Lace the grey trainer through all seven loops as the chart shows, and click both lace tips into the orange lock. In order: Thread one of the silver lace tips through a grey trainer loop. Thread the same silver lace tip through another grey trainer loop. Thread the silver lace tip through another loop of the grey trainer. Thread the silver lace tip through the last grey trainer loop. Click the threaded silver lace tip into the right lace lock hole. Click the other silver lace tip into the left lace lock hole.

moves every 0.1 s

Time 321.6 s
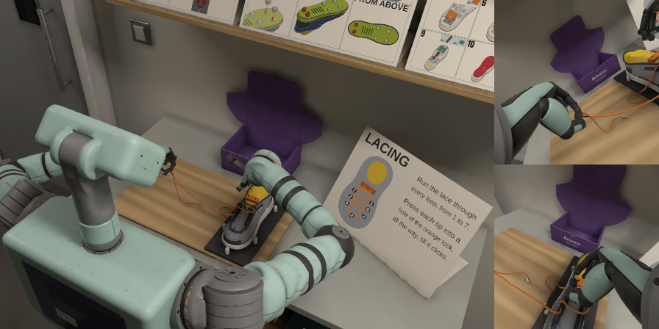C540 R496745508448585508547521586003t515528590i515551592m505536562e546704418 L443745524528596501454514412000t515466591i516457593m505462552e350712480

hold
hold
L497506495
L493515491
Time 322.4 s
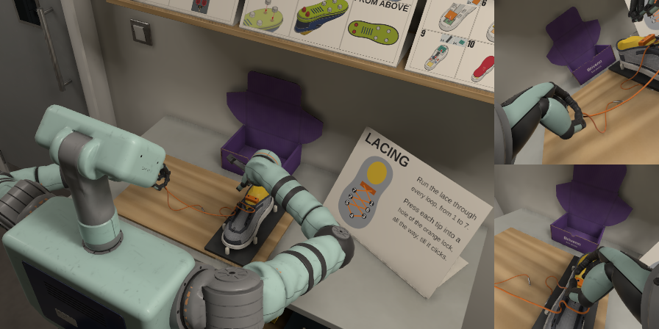C540 R496745507448585508547521586003t515528590i515551592m505536562e546704418 L438757518528596501454514412000t515466591i516457593m505462552e345718473

L493524485
L495523484
L497522484
L498522484
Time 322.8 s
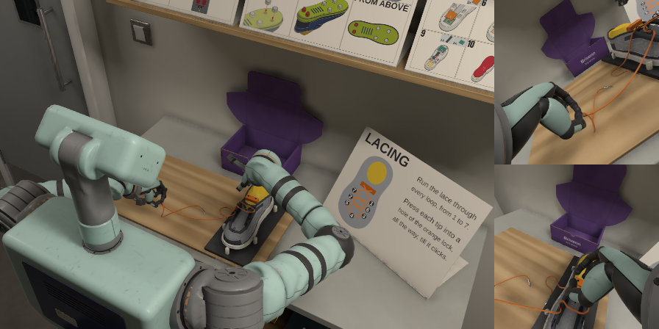C540 R496745508448585508547521586003t515528590i515551592m505536562e546704418 L436769512528596501454514412000t515466591i516457593m505462552e343724466

L499520486
L500518488
L500517491
L501515494
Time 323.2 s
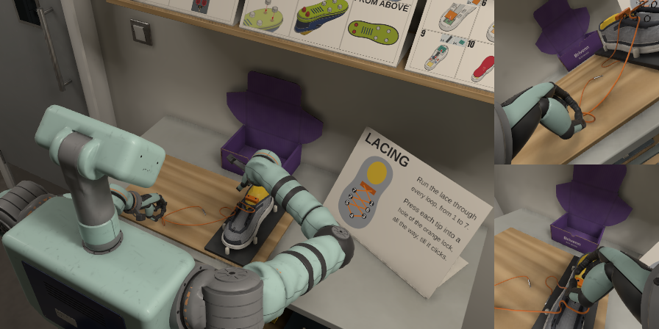C540 R496745507448585508547521586003t515528590i515551592m505536562e546704418 L435778507528596501454514412000t515466591i516457593m505462552e343729460

L502511496
L501507497
L500503498t501496497i501504496m500501502
Lt500503499i500497498m500501503
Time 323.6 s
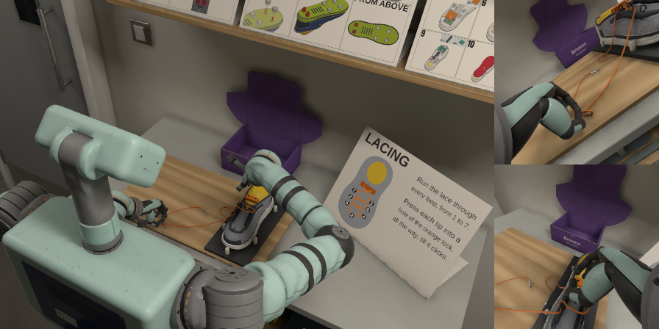C540 R496745508448585508547521586003t515528590i515551592m505536562e546704418 L435782506528596501454514412000t515466591i516457593m505462552e344731459

Lt500508499i499491499m500501508
Lt500509500i499491500m500501505
Lt500506501m500500503
Lm500500502
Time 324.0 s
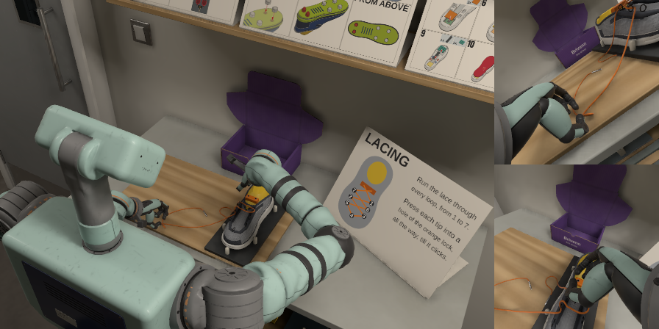C540 R496745508448585508547521586003t515528590i515551592m505536562e546704418 L436782506528596501454514412005t515473590i515448592m505463559e344731459

Lm500500504
L501497499m500500503
L500492499
L500487500
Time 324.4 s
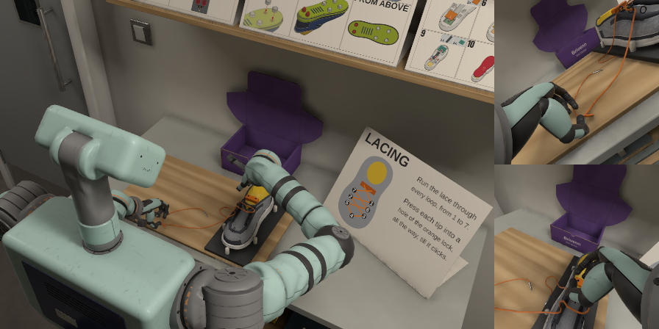C540 R496745508448585508547521586003t515528590i515551592m505536562e546704418 L436781506528596501454514412006t515474591i515447592m505463562e344731459

L501483503
L503481506t500498500i500502500
L509485512498500499500t500496498i500504498
L514490519497501499500t500498500i500502500
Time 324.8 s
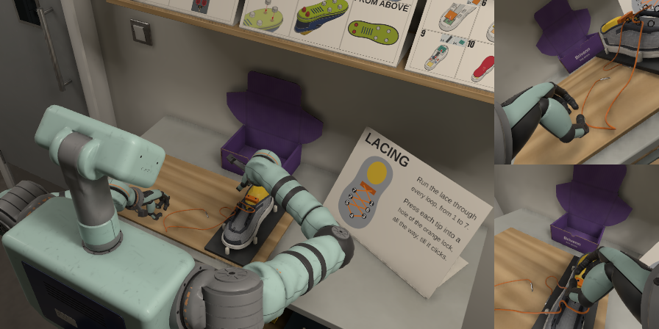C540 R496745507448585508547521586003t515528590i515551592m505536562e546704418 L437774510528596500454513412004t515473591i515448591m505463562e345728463

L520495525495501500500t500497498i500504498m500500499
L523499529493501499500t500500501i500500501m500500501
L524500530493501499500t500498499i500503499m500500499
L522500528493501499500t500501501i500499501m500500501
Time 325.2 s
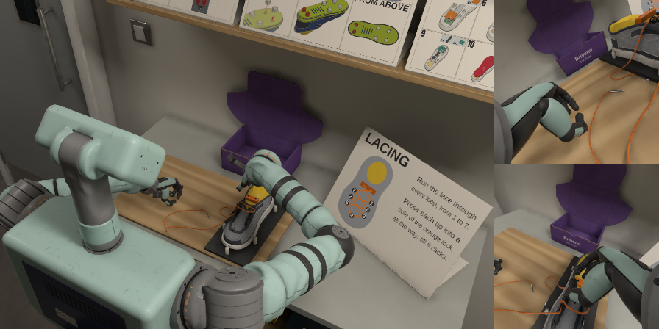C540 R496745508448585508547521586003t515528590i515551592m505536562e546704418 L446774521529595491453506412001t515471590i515450591m505464562e356726475

L517500521494501499500
L511500513497501499500
L506499505
L502498500500500500500
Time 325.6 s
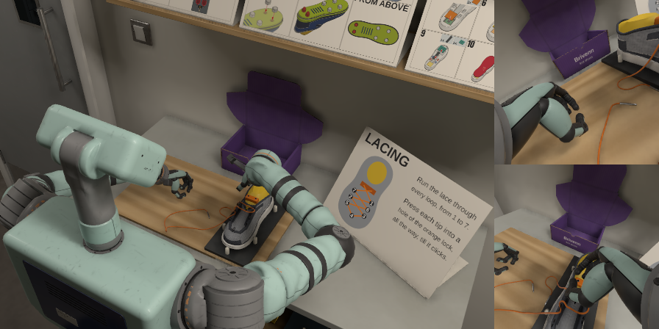C540 R496745508448585508547521586003t515528590i515551592m505536562e546704418 L452775529530594484452500413002t515471590i515450592m505464563e363724480

hold
hold
hold
hold
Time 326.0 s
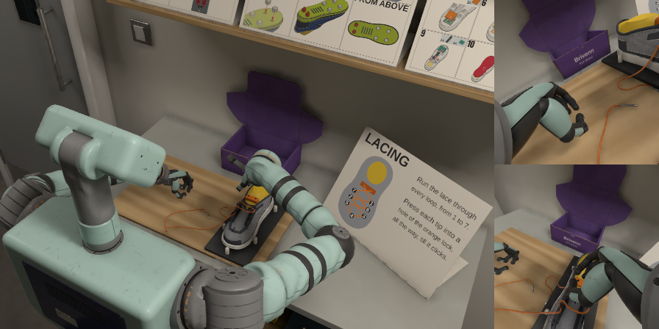C540 R496745507448585508547521586003t515528590i515551592m505536562e546704418 L452775529530594483452500412002t515471591i515450592m505464563e364724480

hold
hold
hold
hold
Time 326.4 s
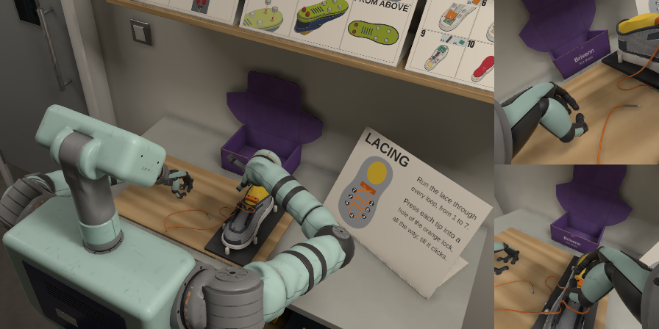C540 R496745508448585508547521586003t515528590i515551592m505536562e546704418 L452775529530594484452500412002t515471591i515450592m505464563e364724480

hold
hold
hold
hold
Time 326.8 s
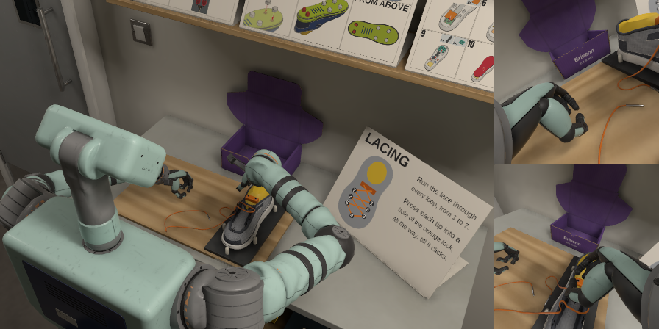C540 R496745508448585508547521586003t515528590i515551592m505536562e546704418 L452775530530594484452500412002t515471591i515450592m505464563e364724480

hold
hold
hold
hold
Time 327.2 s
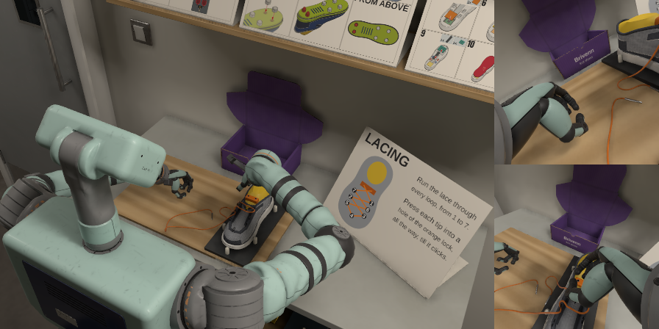C540 R496745508448585508547521586003t515528590i515551592m505536562e546704418 L452775529530594484452500412002t515471591i515450592m505464563e363724480

hold
hold
hold
hold
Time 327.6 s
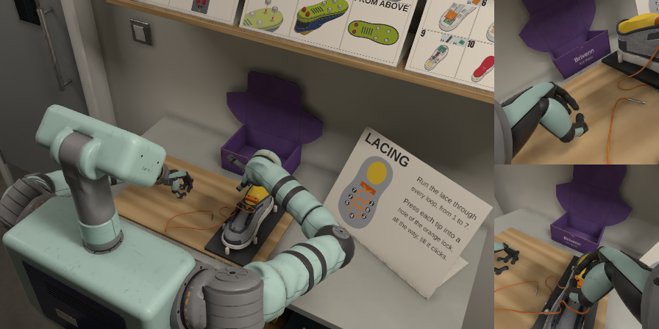C540 R496745508448585508547521586003t515528590i515551592m505536562e546704418 L452775529530594484452500412002t515471591i515450592m505464563e363724480

hold
hold
hold
hold
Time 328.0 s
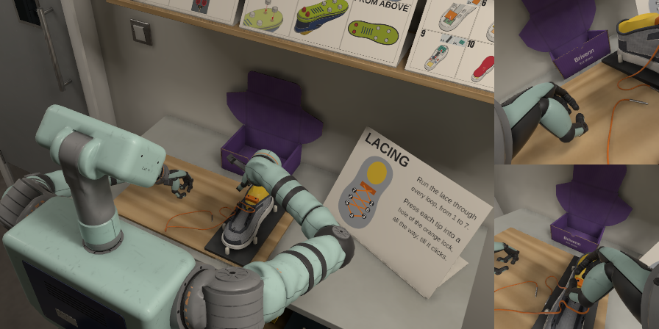C540 R496745508448585508547521586003t515528590i515551592m505536562e546704418 L452775529530594484452500412002t515471591i515450592m505464563e363724480

hold
hold
hold
hold
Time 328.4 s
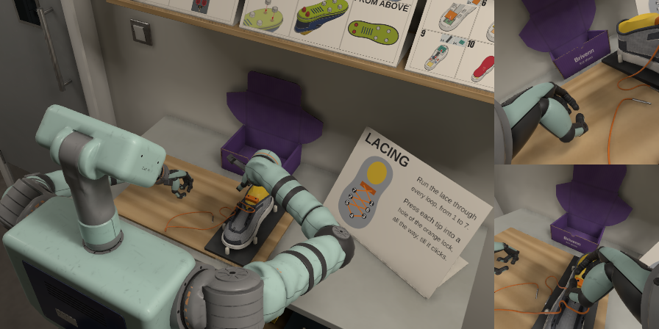C540 R496745508448585508547521586003t515528590i515551592m505536562e546704418 L452775529530594484452500412002t515471591i515450592m505464563e363724480

hold
hold
hold
hold
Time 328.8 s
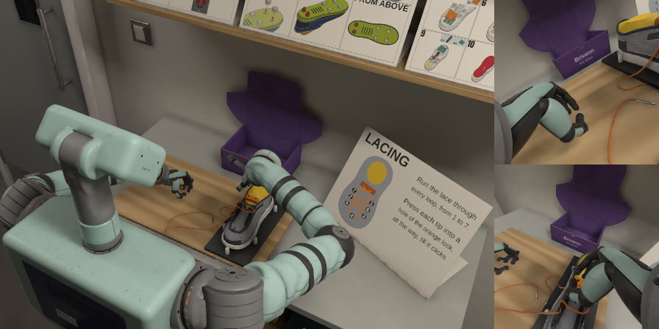C540 R496745508448585508547521586003t515528590i515551592m505536562e546704418 L452775529530594484452500412002t515471591i515450592m505464563e363724480

hold
hold
hold
hold
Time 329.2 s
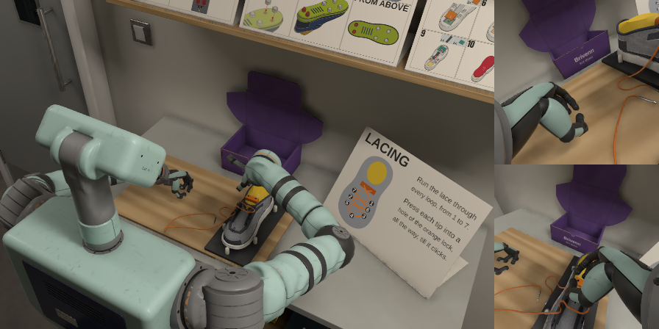C540 R496745508448585508547521586003t515528590i515551592m505536562e546704418 L452775529530594484452500412002t515471591i515450592m505464563e363724480

hold
hold
hold
hold
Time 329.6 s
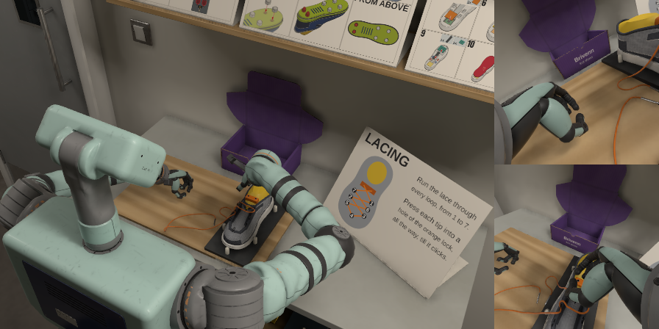C540 R496745508448585508547521586003t515528590i515551592m505536562e546704418 L452775529530594484452500412002t515471591i515450592m505464563e364724480

hold
hold
hold
hold
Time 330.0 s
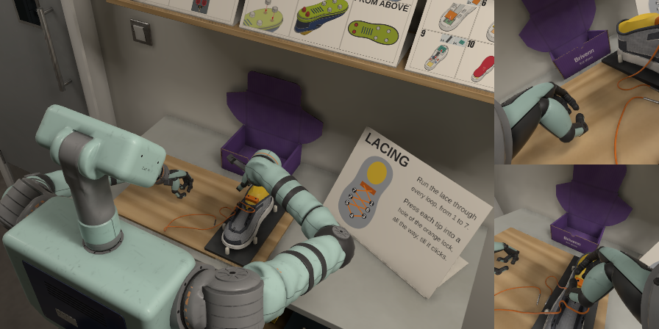C540 R496745508448585508547521586003t515528590i515551592m505536562e546704418 L452775529530594484452500412002t515471591i515450592m505464563e363724480

hold
hold
hold
hold
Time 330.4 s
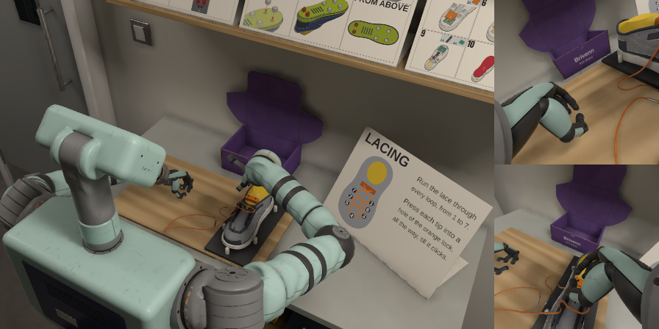C540 R496745508448585508547521586003t515528590i515551592m505536562e546704418 L452775529530594484452500412002t515471591i515450592m505464563e364724480

hold
hold
hold
hold
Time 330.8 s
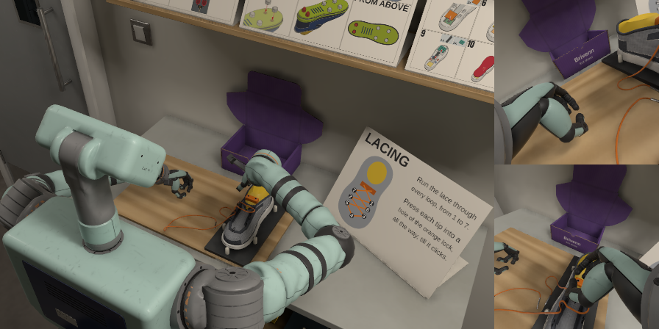C540 R496745508448585508547521586003t515528590i515551592m505536562e546704418 L452775529530594484452500412002t515471591i515450592m505464563e363724480

hold
hold
hold
hold
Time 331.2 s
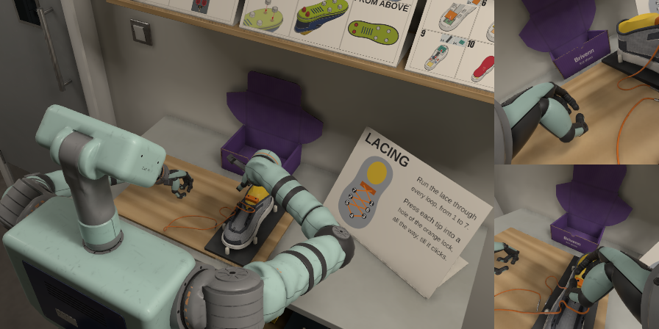C540 R496745508448585508547521586003t515528590i515551592m505536562e546704418 L452775529530594484452500412002t515471591i515450592m505464563e363724480

hold
hold
hold
hold
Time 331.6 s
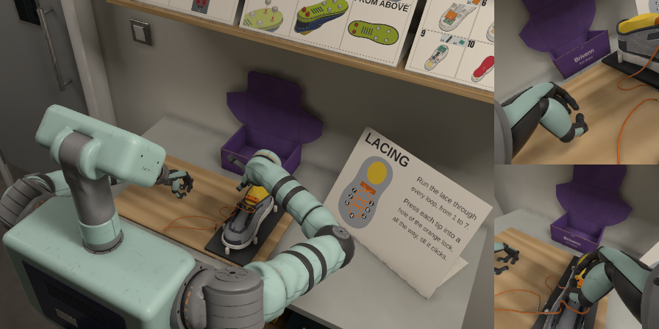C540 R496745508448585508547521586003t515528590i515551592m505536562e546704418 L452775529530594484452500412002t515471591i515450592m505464563e363724480

hold
hold
hold
hold
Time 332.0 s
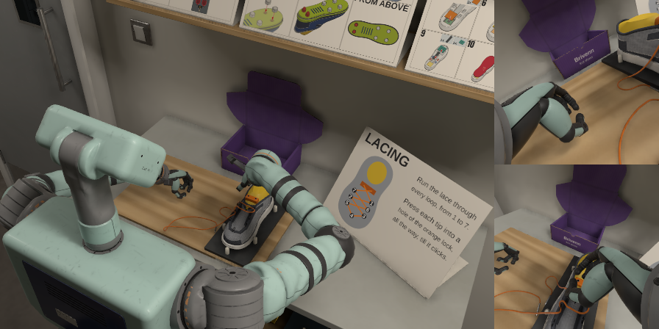C540 R496745508448585508547521586003t515528590i515551592m505536562e546704418 L452775529530594484452500412002t515471591i515450592m505464563e364724480

hold
hold
hold
hold
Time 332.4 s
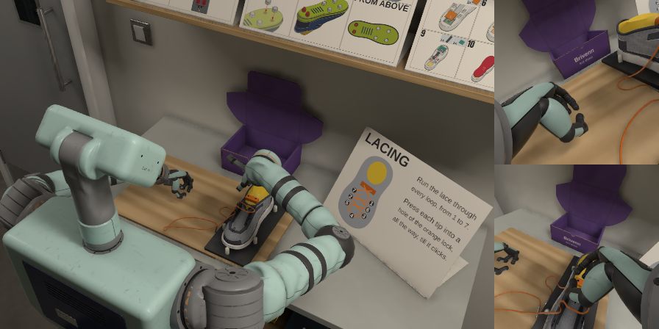C540 R496745508448585508547521586003t515528590i515551592m505536562e546704418 L452775529530594484452500412002t515471591i515450592m505464563e363724480

hold
hold
hold
hold
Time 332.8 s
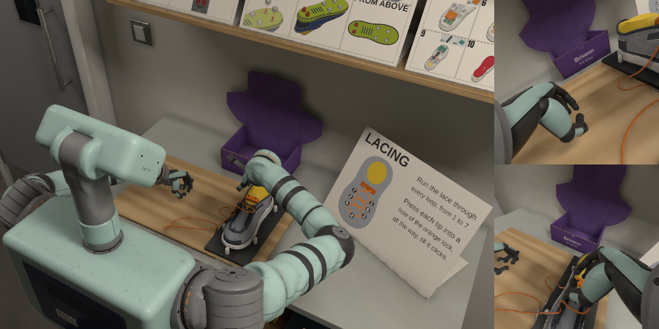C540 R496745508448585508547521586003t515528590i515551592m505536562e546704418 L452775529530594484452500412002t515471591i515450592m505464563e364724480

hold
hold
hold
hold
hold
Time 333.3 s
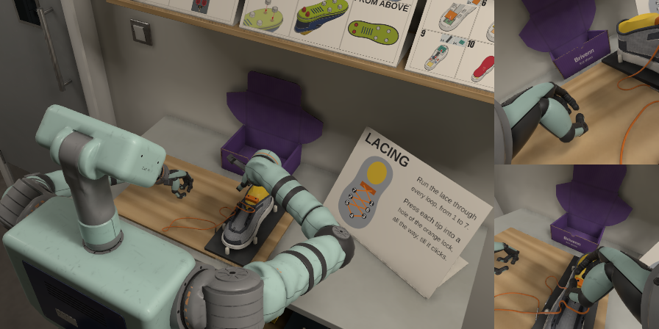C540 R496745508448585508547521586003t515528590i515551592m505536562e546704418 L452775529530594484452500412002t515471591i515450592m505464563e363724480

L507500491500497500500
L514503482500494501500
L519504475501492502500
L523505472501490502500
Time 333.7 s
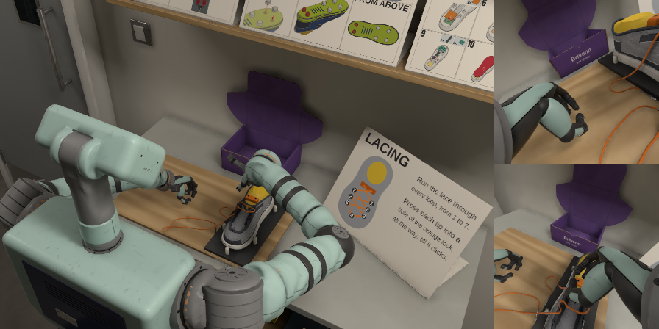C540 R496745508448585508547521586003t515528590i515551592m505536562e546704418 L456776525530594485457500410002t515471591i515450592m505464563e367730478

L524505472501490501500
L522505473501491501500
L518505477501493501500
L513506483501496501500e515510492
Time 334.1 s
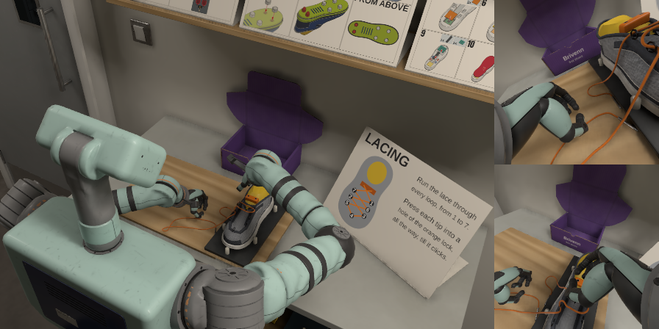C540 R497745507447585508547521586003t515528590i515551592m505536562e546704418 L467779513530595491472500404002t515471591i515450592m505464563e376739471

L508507490500498500500e509505496
L503507496e505502498
L500508498
L499508499
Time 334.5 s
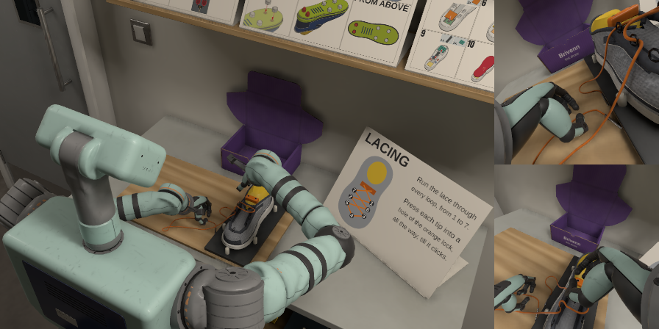C540 R497745507448585508547521586003t515528590i515551592m505536562e546704418 L470783510530595492473500404002t515471591i515450592m505464563e378741470

L499506500
L499503500
hold
hold
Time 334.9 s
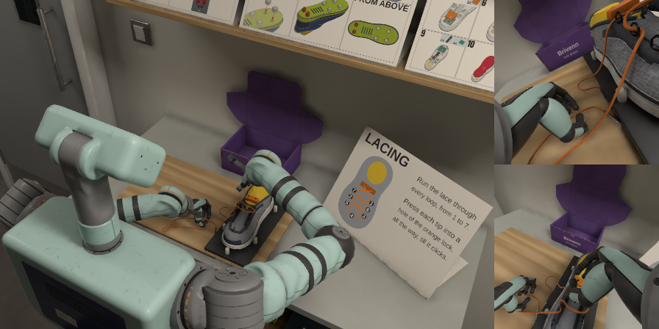C540 R497745507448585508547521586003t515528590i515551592m505536562e546704418 L469785510530595492473500404002t515471590i515450592m505464563e378741469

Lt500498500i500503500
Lt499496500i500505500
hold
Lt500496500i501505500
Li501505500
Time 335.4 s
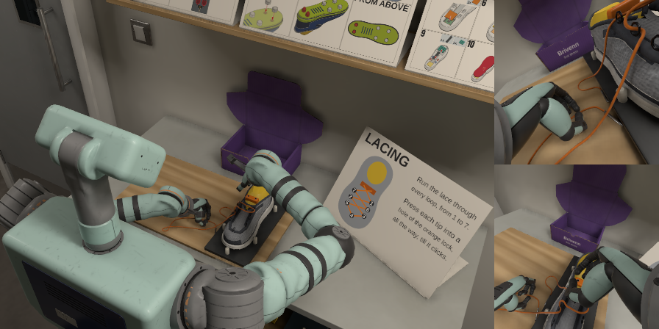C540 R497745507447585508547521586003t515528590i515551592m505536562e546704418 L469785510530595492473500404000t515468590i516454592m505464563e378741469

Lt500497501
Li501504499
Lt500497501i501505499
Lt499496500i500505498
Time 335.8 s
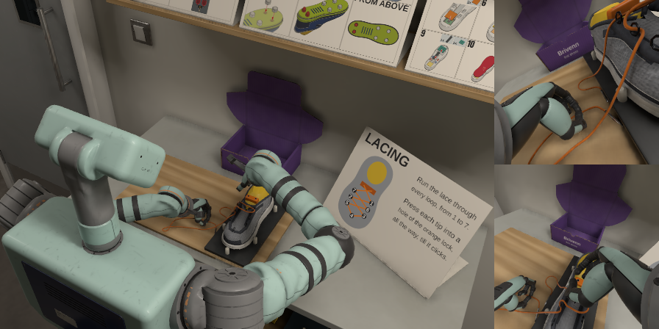C540 R496745507448585508547521586003t515528590i515551592m505536562e546704418 L469785510530595492473500404000t515467591i517457592m505464563e378741469

Lt500498499i500503498
L500501500t500492495i501509494m500500498
Lt502486491i503513489m500500497
Lt502484490i503515488
Lm500500497
Lm500500497
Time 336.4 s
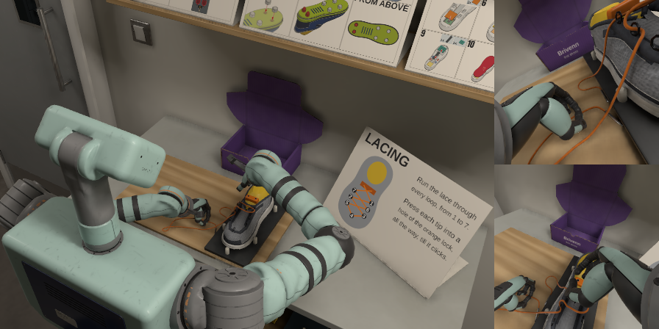C540 R497745507447585508547521586003t515528590i515551592m505536562e546704418 L469785510530595492473500404000t515467590i516458592m505463559e378741469

Li503514489
Lm500500497
hold
Lm500500497
hold
L498497502m500500498
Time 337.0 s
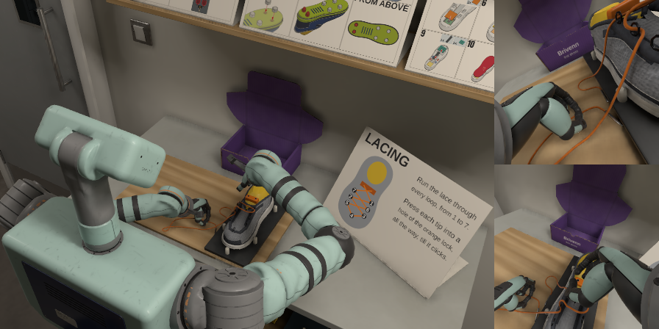C540 R497745507447585508547521586003t515528590i515551592m505536562e546704418 L469785510530595492473500404000t515467590i516458592m505463554e378741469

L495495505m500499498
L494494507t502486491i503513490
L493495508t501491495i502509494
L492497508t501493496i502507495
